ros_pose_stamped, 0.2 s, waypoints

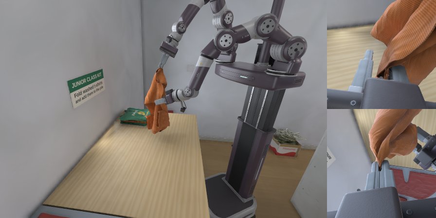R 521 -188 506, 47 0 -88, -79 45 -42, 3. L 546 -152 302, 52 -73 -44, -82 -58 -1, 28. Base. Camera 857 680 647, -35 -85 -40, -93 37 2
right_pose: {position: {x: 0.5211, y: -0.1879, z: 0.5061}, orientation: {x: -0.509, y: 0.827, z: -0.125, w: 0.206}}
right_gripper: {position: 0.0031}
left_pose: {position: {x: 0.5457, y: -0.1522, z: 0.3023}, orientation: {x: 0.753, y: -0.393, z: 0.469, w: 0.241}}
left_gripper: {position: 0.0282}
base: {forward: 0.0000, left: 0.0000, turn_left: 0.000}

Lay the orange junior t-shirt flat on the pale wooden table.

right_pose: {position: {x: 0.5212, y: -0.1879, z: 0.5063}, orientation: {x: -0.508, y: 0.827, z: -0.125, w: 0.206}}
right_gripper: {position: 0.0008}
left_pose: {position: {x: 0.5406, y: -0.1550, z: 0.3022}, orientation: {x: 0.753, y: -0.393, z: 0.470, w: 0.241}}
left_gripper: {position: 0.0223}
